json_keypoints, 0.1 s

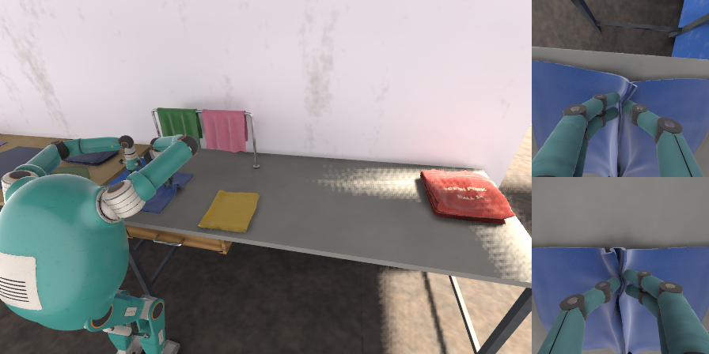R 528 -64 853, 1 1 -100, -100 -1 -1, 5, tips 0 -9 145, 12 12 146, -12 14 145. L 526 120 853, 0 1 -100, 100 1 0, 4, tips 0 12 146, 12 -9 147, -12 -9 147. Base. Camera -526 -918 1683, 80 24 -55, 25 -97 -6
{"right": {"points": [526.9, -64.7, 972.9, 540.7, -63.6, 853.1, 515.9, -63.9, 852.8], "thumb": [0.0, -9.1, 144.9], "index": [11.5, 12.0, 145.8], "middle": [-11.5, 13.6, 145.5]}, "left": {"points": [525.8, 118.8, 973.4, 537.5, 119.7, 853.4, 513.9, 119.4, 853.4], "thumb": [0.0, 11.9, 145.9], "index": [11.5, -8.7, 147.2], "middle": [-11.5, -8.9, 146.5]}, "base": [0.0, 0.0, 0.000]}

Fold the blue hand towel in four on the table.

{"right": {"points": [527.7, -63.7, 995.9, 538.2, -63.7, 876.0, 518.2, -63.9, 875.9], "thumb": [0.0, 3.2, 139.0], "index": [11.5, 3.2, 142.6], "middle": [-11.5, 6.0, 142.7]}, "left": {"points": [525.9, 118.7, 995.4, 535.7, 119.7, 875.4, 515.7, 119.4, 875.4], "thumb": [0.0, -2.7, 139.4], "index": [11.5, 3.5, 142.2], "middle": [-11.5, 1.3, 142.2]}}
